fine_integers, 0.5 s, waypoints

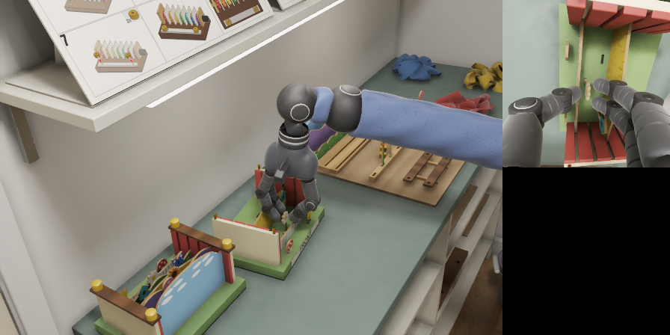R 833 -600 903, 10 -8 -99, 80 -59 12, 15, tips 0 -18 176, 15 19 178, -15 19 178. Base. Camera 1037 319 1595, -12 -84 -52, -98 19 -7
83300,-60035,90253,27024,13641,812,1467,0,-1802,17626,1517,1905,17833,-1517,1925,17847,0,0,0

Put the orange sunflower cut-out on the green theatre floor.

79165,-62608,95723,27043,13646,786,1853,0,-2102,17626,1517,2103,17932,-1517,1946,17783,-10,0,-8
